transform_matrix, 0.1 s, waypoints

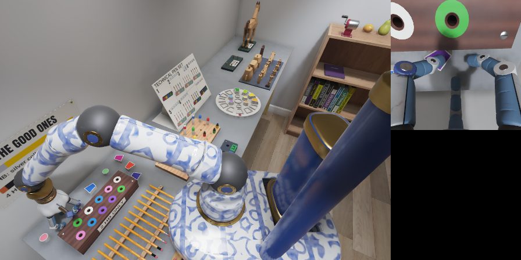R 622 -7 35, 0 1 -100, 86 51 1, 40, tips 0 -27 146, 24 14 146, -24 14 147. Base. Camera 152 323 822, -1 -71 -70, -100 0 2
matrix: -0.505 0.863 0.003 0.622 0.863 0.505 0.010 -0.007 0.007 0.008 -1.000 0.035; gripper: 0.040; thumb: 0.000 -0.027 0.146; index: 0.024 0.014 0.146; middle: -0.024 0.014 0.147
base: 0.000 0.000 0.000

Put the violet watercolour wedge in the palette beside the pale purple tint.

matrix: -0.505 0.863 0.007 0.648 0.863 0.505 0.003 -0.014 -0.001 0.007 -1.000 0.033; thumb: 0.000 -0.029 0.147
